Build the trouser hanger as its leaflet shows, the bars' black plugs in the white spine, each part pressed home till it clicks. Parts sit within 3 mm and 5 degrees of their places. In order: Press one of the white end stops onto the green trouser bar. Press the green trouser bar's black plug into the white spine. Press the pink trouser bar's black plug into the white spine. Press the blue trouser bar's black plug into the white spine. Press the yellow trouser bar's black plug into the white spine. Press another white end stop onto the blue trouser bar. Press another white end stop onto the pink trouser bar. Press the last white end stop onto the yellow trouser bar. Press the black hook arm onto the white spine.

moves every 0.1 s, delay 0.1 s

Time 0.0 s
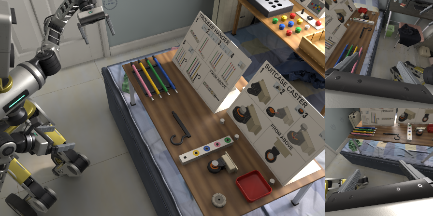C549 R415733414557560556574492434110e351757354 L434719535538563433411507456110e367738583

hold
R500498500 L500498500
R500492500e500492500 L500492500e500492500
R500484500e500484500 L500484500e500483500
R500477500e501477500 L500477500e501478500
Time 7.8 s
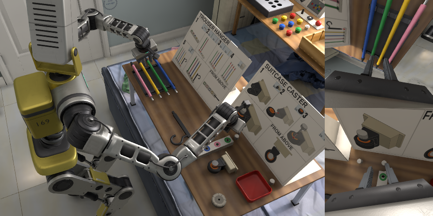C549 R578771453533588535572501431034e506739388 L486766547508595530414522453027e418718572

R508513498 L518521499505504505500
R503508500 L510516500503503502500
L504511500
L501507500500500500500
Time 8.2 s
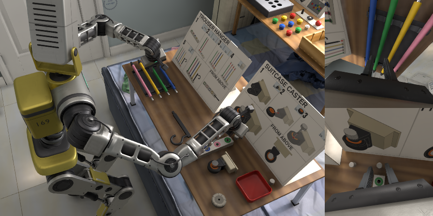C549 R581777452534588533569500428034e506739391 L493774547504593536410519460027e429722566

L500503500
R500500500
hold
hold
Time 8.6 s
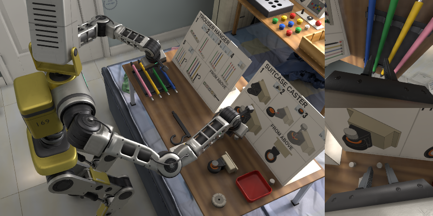C549 R581777452534588533569500428034e506739390 L493775547504593536410519460027e429723566

hold
R501505501
R502510502
R503514503
R503515504
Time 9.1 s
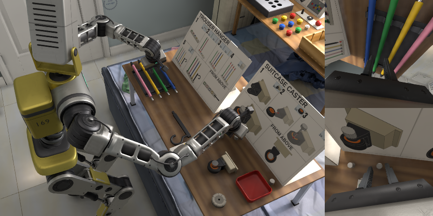C549 R582779452534588533569500428034e506740391 L493775547504593536411519460027e429723566

R503516503
R502515502
R501511501
R501508501
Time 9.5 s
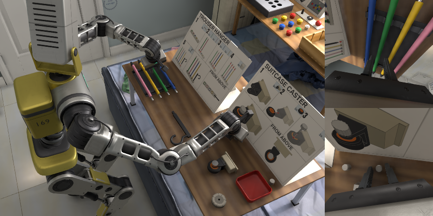C549 R583786453534588533569500428034e506741394 L493775547504593536411519460027e429723566

hold
hold
hold
R500500500500500500466
hold
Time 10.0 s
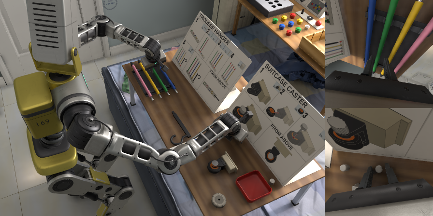C549 R583787454534588533570500428034e506741395 L493775547504593536411519460027e429723566

hold
hold
R500498500
R500490499
R499481497500501500500e501498496
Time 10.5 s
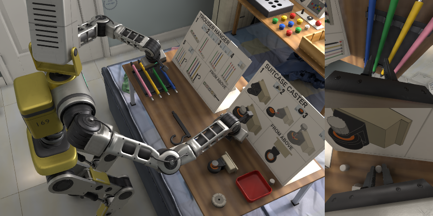C549 R583787454534588533570500428019e506741395 L493775547504593536411519460027e429723566

R496473492500502500500
R492469485500503500500
R487466474500505500500
R482467467500507500500
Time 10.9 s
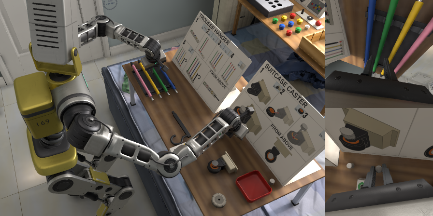C549 R582776450535588532568500426019e506740390 L493775547504593536411519460027e429723566

R480468461500508501500
R479471458500508501500
R478471457500509501500
R477471456500509501500
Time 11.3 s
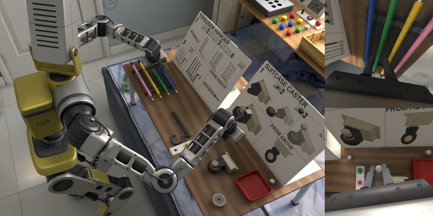C549 R574763435538588528559500419019e502737373 L493775547504593535411519460027e429723566

R477471456500508501500
R478472456500508501500
R478472457500509500500e480483467
R478471457500509500500
